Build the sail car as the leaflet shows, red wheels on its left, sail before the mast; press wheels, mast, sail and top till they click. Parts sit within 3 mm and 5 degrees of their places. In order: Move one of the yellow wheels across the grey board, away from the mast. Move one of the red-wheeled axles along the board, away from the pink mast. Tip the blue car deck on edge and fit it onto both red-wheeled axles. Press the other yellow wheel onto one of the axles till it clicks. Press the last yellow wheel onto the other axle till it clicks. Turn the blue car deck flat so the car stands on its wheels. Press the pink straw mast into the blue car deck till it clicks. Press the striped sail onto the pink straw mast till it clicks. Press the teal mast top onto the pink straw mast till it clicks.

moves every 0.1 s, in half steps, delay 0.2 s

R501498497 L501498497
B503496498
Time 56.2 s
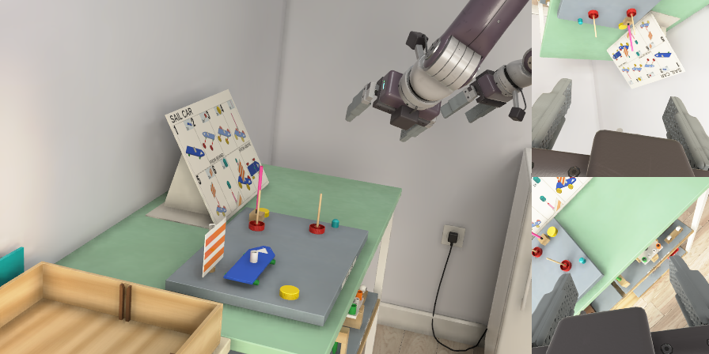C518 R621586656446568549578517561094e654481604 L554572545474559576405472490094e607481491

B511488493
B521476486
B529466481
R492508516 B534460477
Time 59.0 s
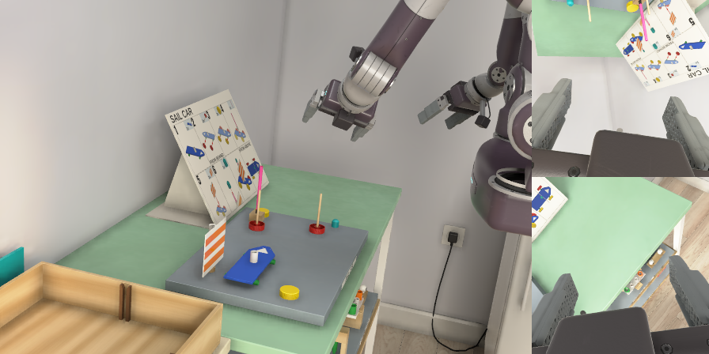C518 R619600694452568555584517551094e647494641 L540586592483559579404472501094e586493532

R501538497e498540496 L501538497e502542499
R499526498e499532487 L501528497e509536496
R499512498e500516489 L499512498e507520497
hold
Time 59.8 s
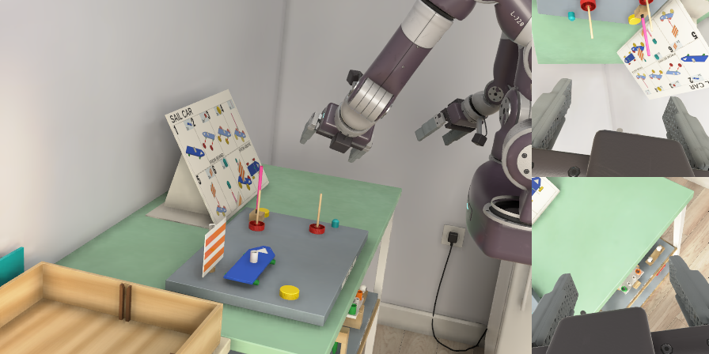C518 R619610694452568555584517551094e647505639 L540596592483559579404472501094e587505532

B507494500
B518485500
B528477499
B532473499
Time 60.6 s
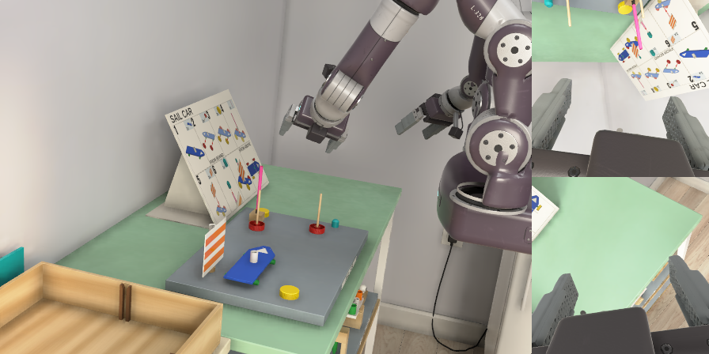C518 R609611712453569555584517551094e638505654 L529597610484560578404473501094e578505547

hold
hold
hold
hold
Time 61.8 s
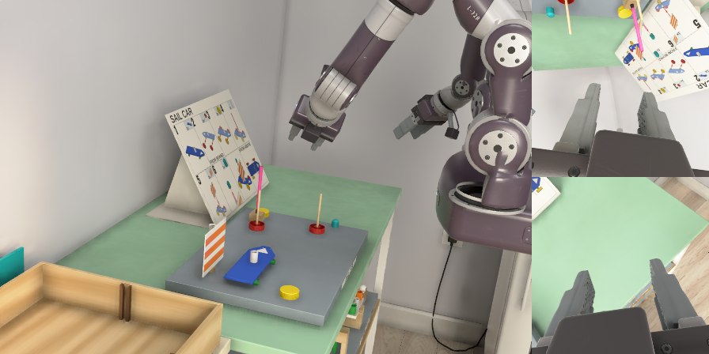C518 R604613708454572552578506562058e634506655 L529597608487562577406468510040e575506549

R466514482506472478500e477500501 L483514485484526518500
R464514482506472478500e475502502 L483514485482528518500
R464516482505472476500e474504496 L484514487481526517500
R464516480505472476500e474506496 L482514488483526516500
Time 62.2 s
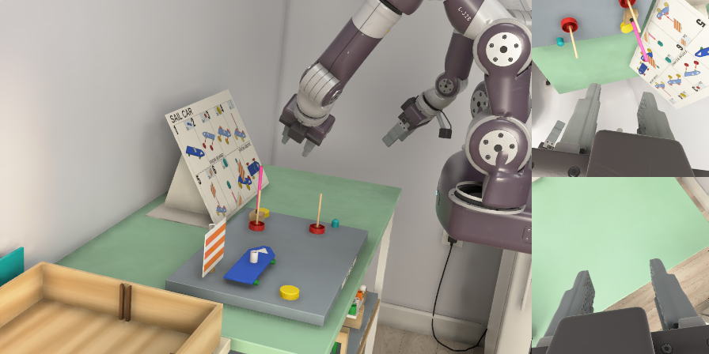C518 R594617704458579545561487578058e627507654 L525601605494571570416458534040e570507550

R466514480506472478500 L481514486484528518500
R464514480506470478500 L483514485484528518500
R464514480506470478500 L485514485484526518500
R463516479504470479500e470508502 L483512485484526518500e495504504
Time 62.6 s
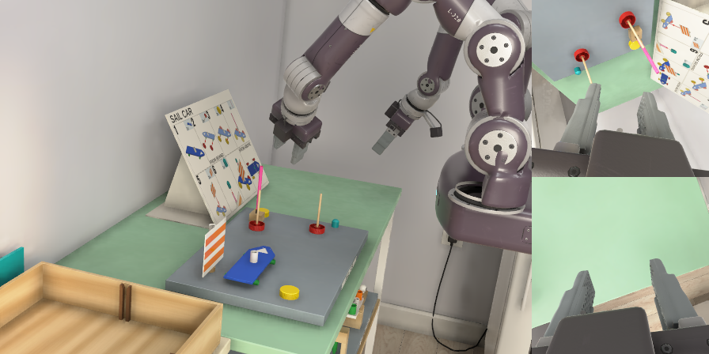C518 R587620701463584541542476587058e623508653 L521604603498578563429455554040e567508551

R460516478502470480500 L483512485481526517500e489508509
R457518479500468480500e466512506 L481514486481528517500
R454518478499468481500e461510510 L481514486484528518500
R452518474495468483500e456510514 L481512486484526518500e493504505
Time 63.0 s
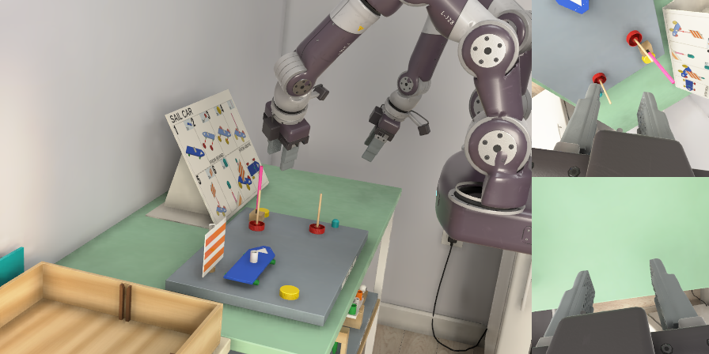C518 R577625696470589534513468594058e615511653 L516608599499586551451455575040e564510553

R449520471493468483500e450510516 L483512485484526518500e498506505
R449520471494466485500e473506509 L483512485484528518500e491506510
R446520470494466485500 L481512486482528518500
R444520469493468483500 L480512484481526517500
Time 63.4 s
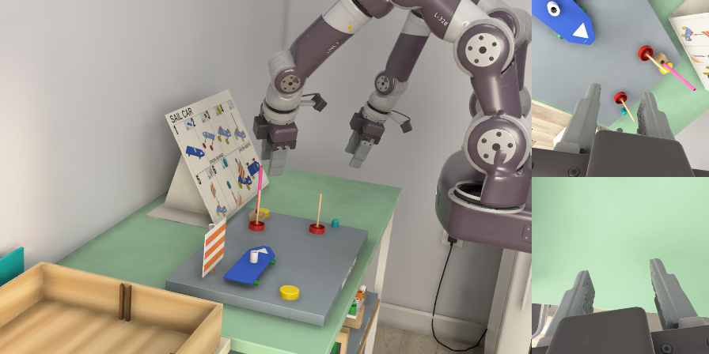C518 R566629692475594523486473595058e605514655 L512611597497591541474460588040e562511555

R443522467493466483500 L480512484483526516500
R444522469494466485500 L479512487484526518500
R445520471493466488500 L479512487484526518500
R443520472491466489500 L481510486482528518500
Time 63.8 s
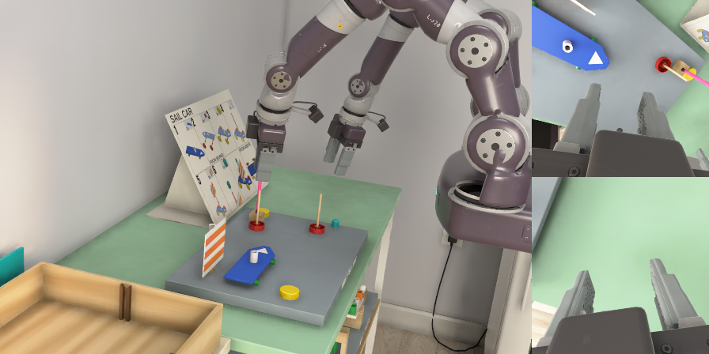C518 R553635685483598513459481589058e595520656 L507614594492595529498470595040e560513557

R440522471489466489500 L481510486482528518500
R438524470487468495500 L479510487484526518500
R437524468482468499500 L481512486484526518500
R437522468481468501500 L481510486484524518500
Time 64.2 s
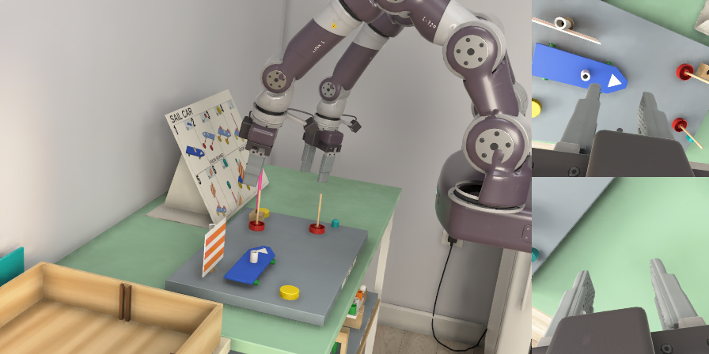C518 R542639680489599503439491579058e587526656 L503617591486597520518482597040e559514558

R438522470480468504500 L487506490488518512500
R438522470482468508500 L493502494492512508500
R440520471481470512500 L496502495495508504500
R445518473481472512500 L498502494495506504500
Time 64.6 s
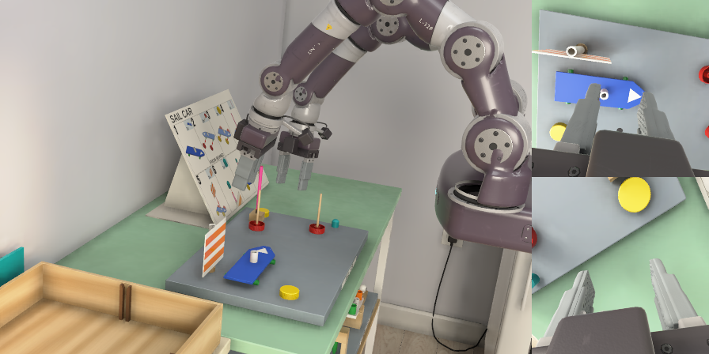C518 R528645673490599486422501562058e577536658 L499619589479597514535495593040e558515560

R455514480485478511500 L498502494495506504500
R468510485489486511500 L497500497497506503500
R484502492495492509500 L498500496
R497498499 L501498497499500503500
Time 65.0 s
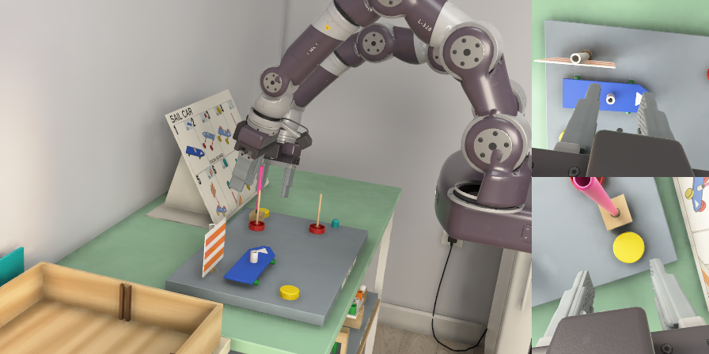C518 R515649667487595471411501545058e571549660 L498619588476596512541499591040e558516560

hold
R503498501e485488511
Re483490507
hold
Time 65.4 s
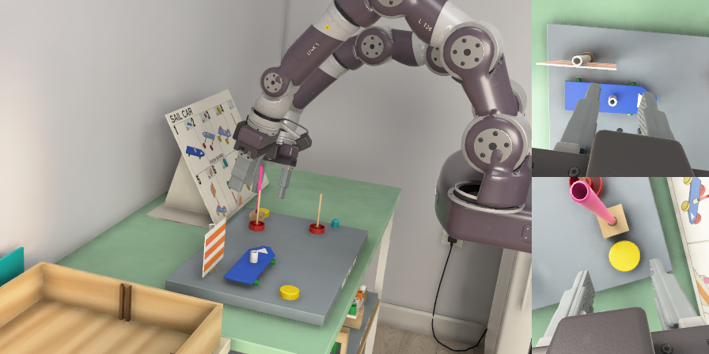C518 R515649667485594471410500543058e571550660 L498619588475596511541500591040e558516560

hold
L503498497
hold
Re485492506
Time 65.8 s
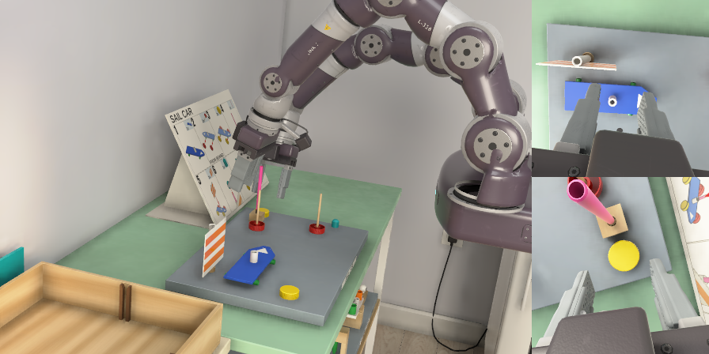C518 R515649667485594471410500544058e570549660 L498619588475596511541500591040e558516560

Re485492506
Re485492506
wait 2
R494516490
R485536480500502500500
R484542478
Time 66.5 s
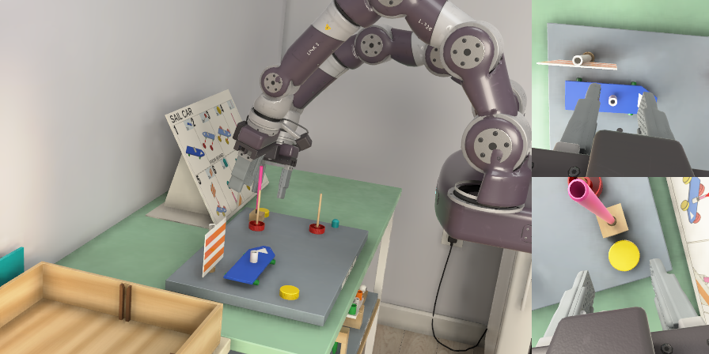C518 R515649667485594471410499544058e570549660 L498619588475596511541500591040e558516560

R490536480
R496526484
R498516490
R500508496
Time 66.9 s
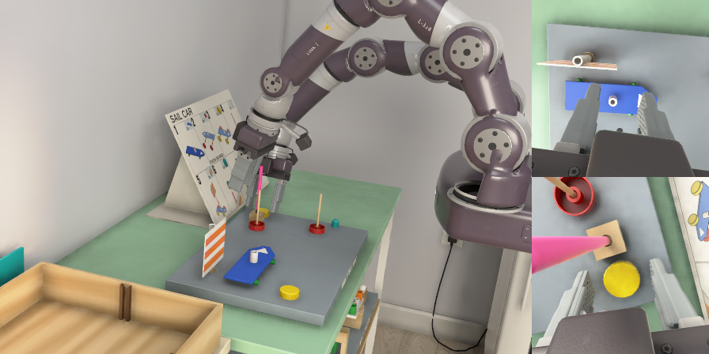C518 R511658663486594470410500544058e567556659 L498619588475596511541500591040e558516560

R501502497500500500500
hold
R502498499500500500460
R502498499500500500460
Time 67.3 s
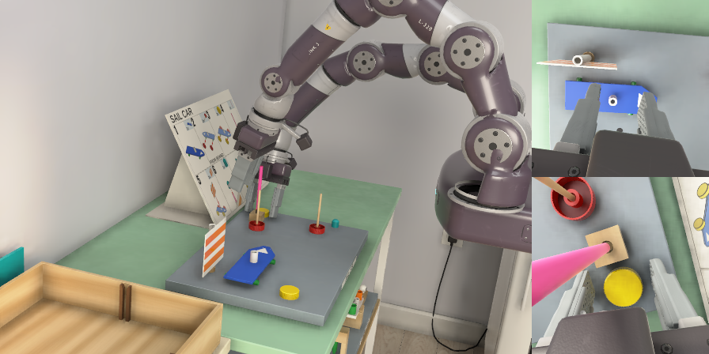C518 R511660662486594471410500544058e567559658 L498619588475596511541500591040e558516560

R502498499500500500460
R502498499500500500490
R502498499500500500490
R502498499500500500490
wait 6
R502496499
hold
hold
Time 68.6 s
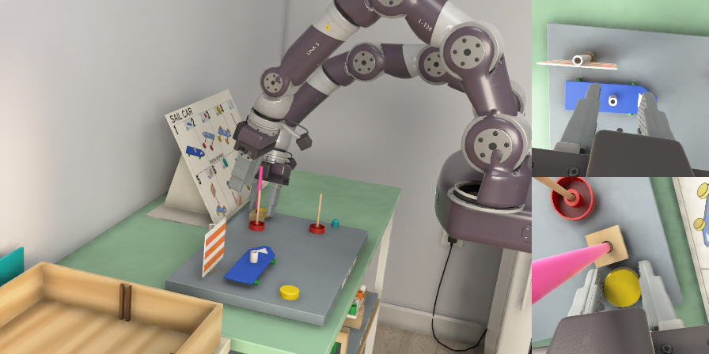C518 R511660662486594470410500544037e566559658 L498619588475596511541500591040e558516560

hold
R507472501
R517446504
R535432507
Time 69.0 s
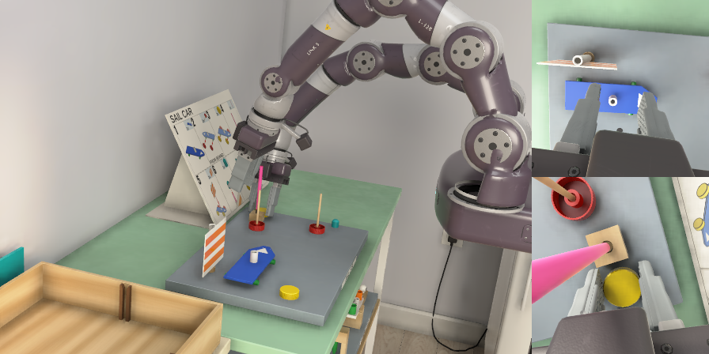C518 R511658662486594470410500544037e567556658 L498620588475596511541500591040e558516560

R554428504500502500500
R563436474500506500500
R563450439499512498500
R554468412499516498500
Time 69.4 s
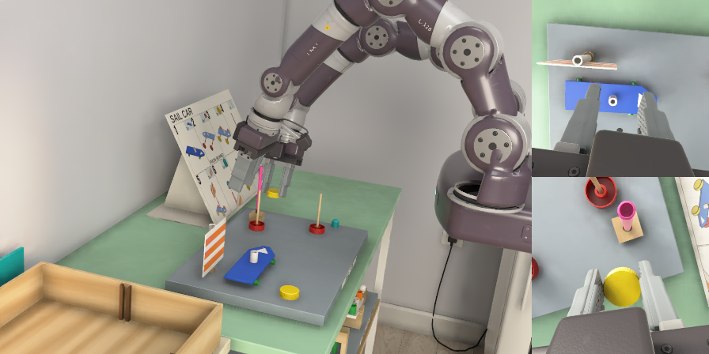C518 R521644661483594471412499547038e575539657 L498619588475596511541500591040e558516560

R546482398499518498500
R543492395499518498500
R540496394499518498500
R539498395497518499500
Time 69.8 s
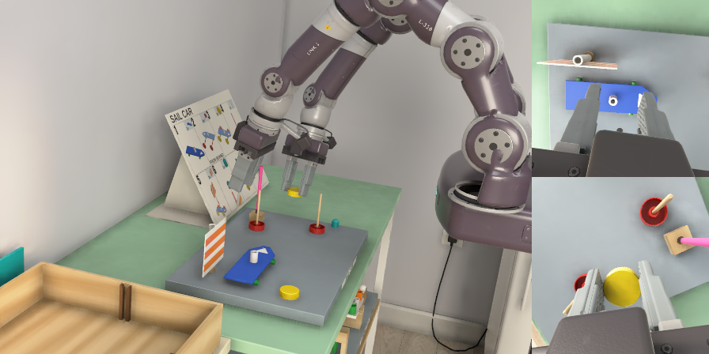C518 R530639644481595474418499557037e580529648 L498619588475596511541500591040e558516560

R538498393497520499500
R535500392497520499500
R533506393500518500500
R527512393500518500500
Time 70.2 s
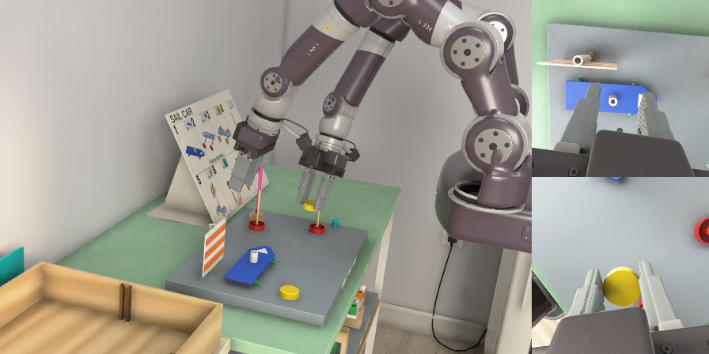C518 R537639621477595477427499568037e584524633 L498619588475596511541500591040e558516560

R521518394498518501500
R512526393498518501500
R506532396498516501500
R499538399498516501500
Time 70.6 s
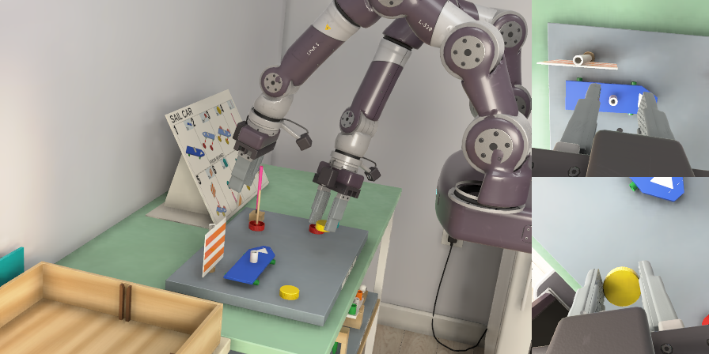C518 R542643598474595481437499578037e588525618 L498619588475596511541500591040e558516560

R494542403498514501500
R496546424498510501500
R498544449496508502500
R498534475
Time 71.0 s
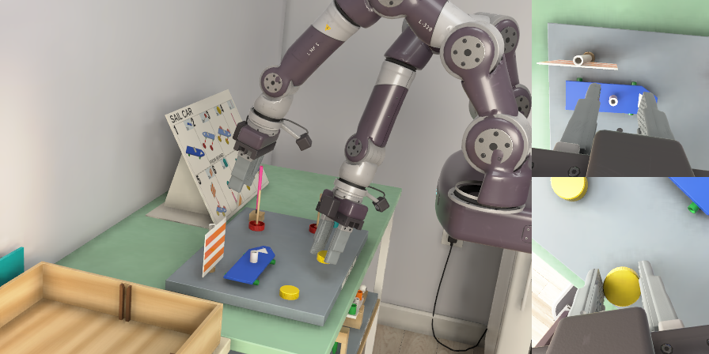C518 R541653575472595484447499585037e584536599 L498619588475596511541500591040e558516560

R501524493498502501521
R502512499
hold
hold
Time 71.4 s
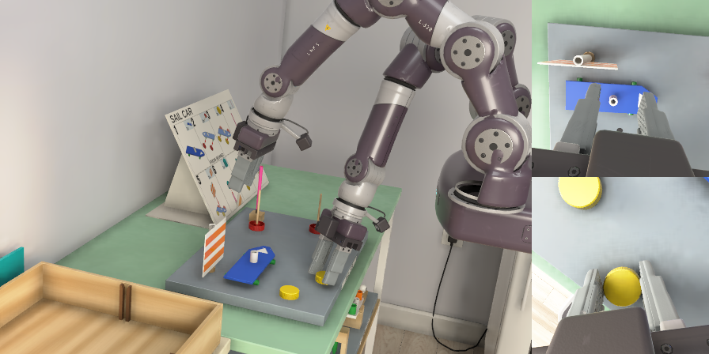C518 R541659572472595484449500586054e584542597 L498619588475596511541500591040e558516560

hold
hold
R509476505
R516456513500500500484 L504500505500502500496
R519452531 L513508521500506500500
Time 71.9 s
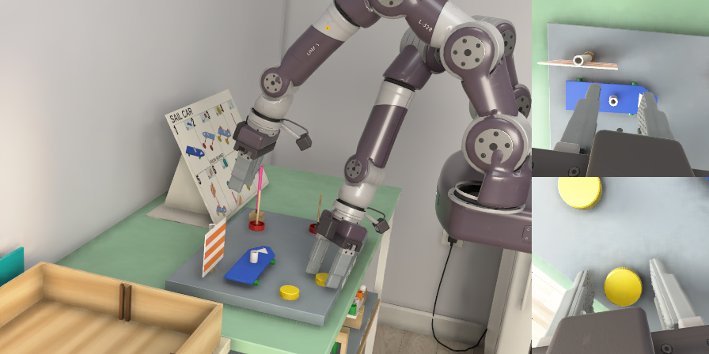C518 R541659572472595484449500586058e584542597 L498620588475596511541500591040e558516560

R522458552 L523520540501510502500
R523462575501502497500 L533534562502516504500
R524462590 L541542578503520503500
R524462594501502497500 L544548585503522503500
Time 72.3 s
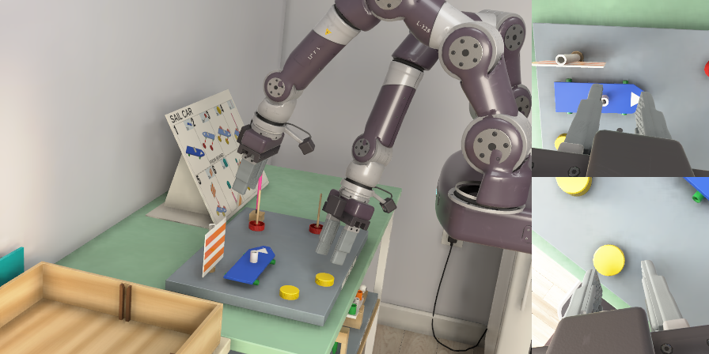C518 R545649580472594483449500586042e589533603 L501623593475596513546500589036e558517563

R525462596504502498500 L547548587504522505500
R527464595504504498500 L547548587504522505500
R527464595503504497500e513458553 L548548584506522504500e505522528
R527464595 L544544579505522502500
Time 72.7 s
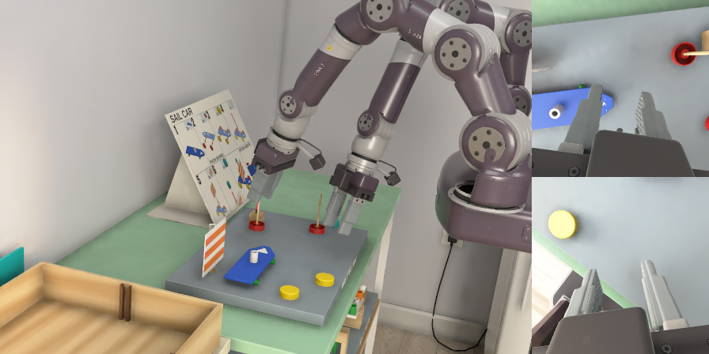C518 R550640600472595484451500587042e595525616 L510634611475595518560500580036e559523573

R524464594503502497500 L537538567503518503500
R524464594503504497500 L527528549503514503500
R524462594 L519514531503508501500
R524464594504502498500 L511506515
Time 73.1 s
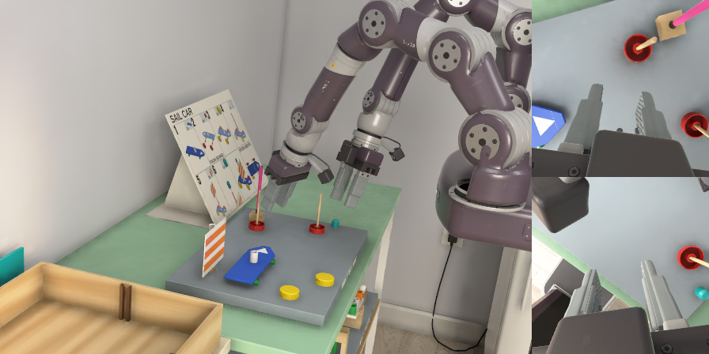C518 R555631624474595485453501588042e601514630 L518644628476594524571500570036e560533585

R526464593505504496500
R524464590
R522468584
R519476566504502498500
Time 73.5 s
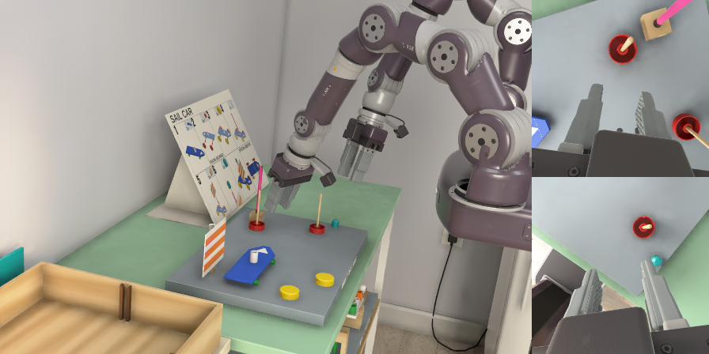C518 R560624641475596486454500589042e605509637 L520645630477594525572499569036e561534586

R513482547
R509486533501502497500
R507488523501502497500
R505494513
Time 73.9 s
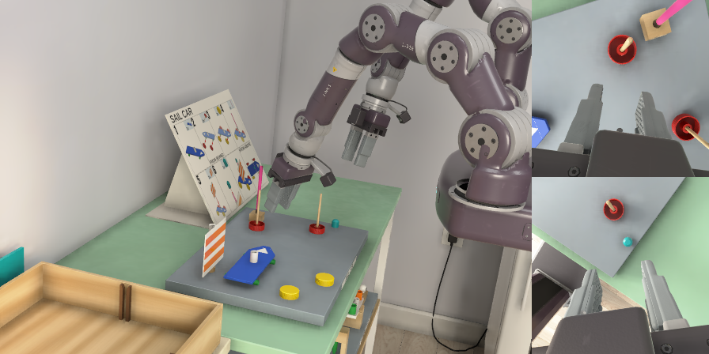C518 R563619655475596487455500589042e609505644 L520645630477594525572499569036e561534586

hold
hold
hold
hold
R501498497
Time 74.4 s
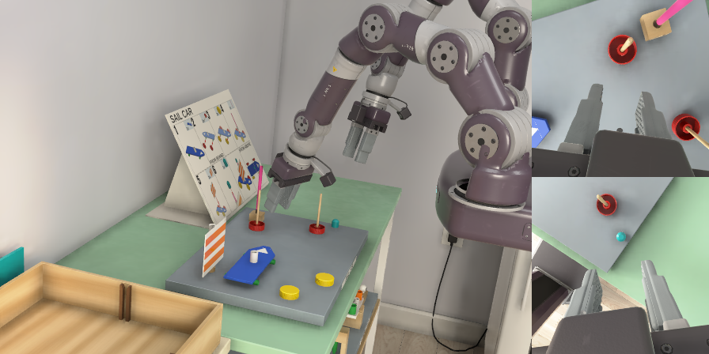C518 R564618657476596488456500590042e610504644 L520645630477594525572499569036e561534586

R500498496
hold
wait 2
Re507506495 L486510512498502501500
L470522526
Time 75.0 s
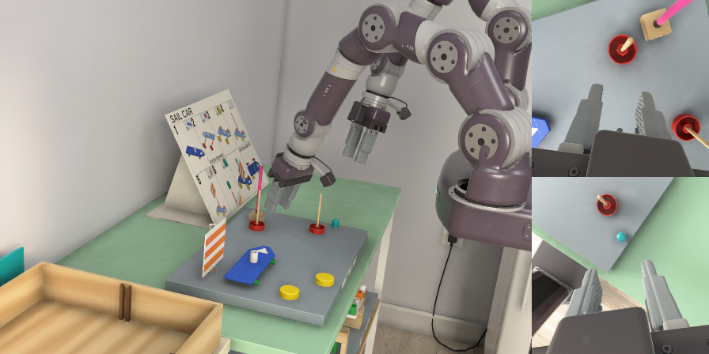C518 R564618657476596488456500590042e609504644 L520645630477594525572499569036e561534586

L467524531
L471518529
L479514522
L486508514
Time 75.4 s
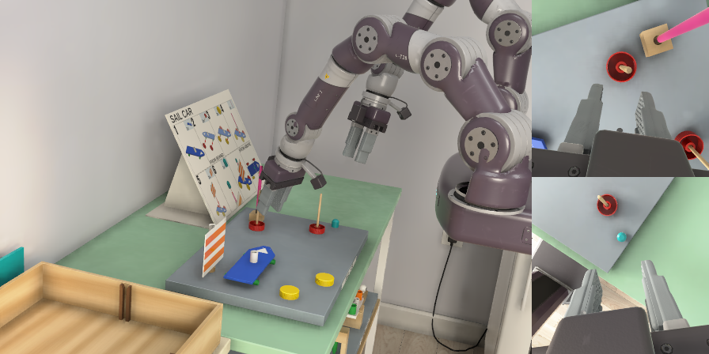C518 R564618657476596488456500590042e611505643 L514649636477594524573500569036e557542589

hold
R501498497 L500500500
hold
L501498497500500500464
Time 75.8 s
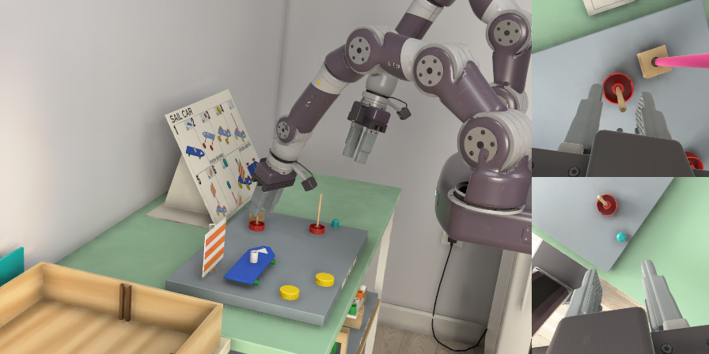C518 R564618657476596488456500590042e611505643 L511651639477594524573500569036e556545590

hold
hold
hold
hold
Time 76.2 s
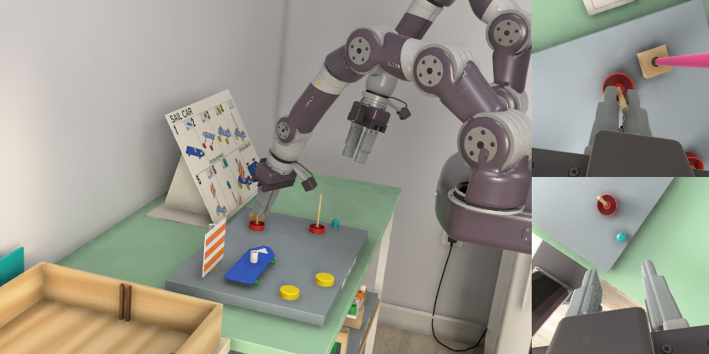C518 R564618657476596488456500590042e610505643 L511651638477594524573500569003e556545590

hold
L509480496501498502500
L520464492501494502500
L545470483500490500500
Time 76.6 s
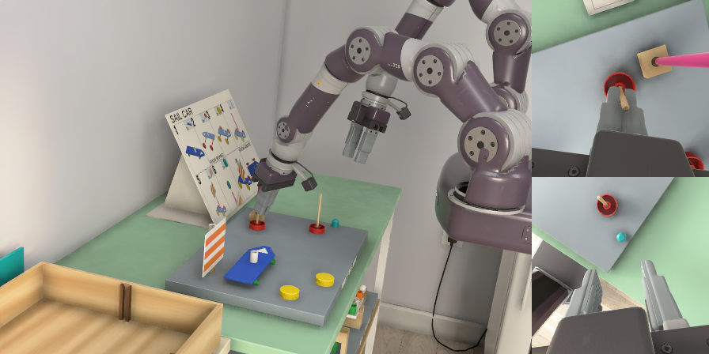C518 R564618657476596488456500590042e610505643 L511651638477594524573500569003e557543590

L569486473499484498500
L585496469499480498500
L592498466501480497500
L596498464501478497500
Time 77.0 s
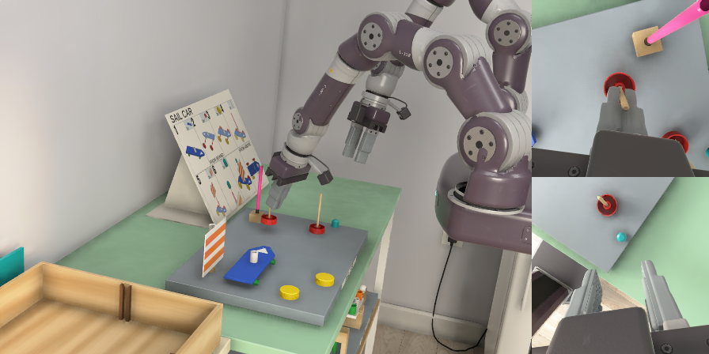C518 R564618657476596488456500590042e610505643 L520646635474594523567500574003e563537589

L596498464499478498500
L595500463499478498500
L593500463499478498500
L592500466499478498500
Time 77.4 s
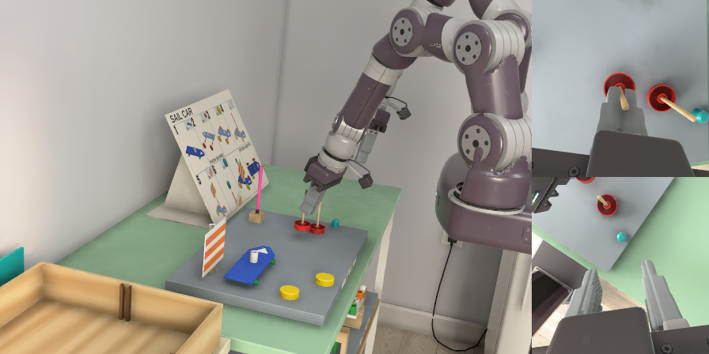C518 R564618657476596488456500590042e610505644 L539645628471594519555500584003e577534583

L586502468498480496500
L564512476498486496500
L539520484499492498500
L518514492
